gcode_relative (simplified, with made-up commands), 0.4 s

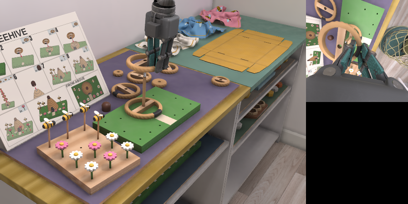R 673 -221 968, 5 -2 -100, -95 29 -5, 17. Camera 350 752 1414, 28 -83 -49, -94 -35 5

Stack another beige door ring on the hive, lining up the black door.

G91 G1 X-1.2 Y3.2 Z-11.5 A0.0 B0.0 C0.0 S8.4
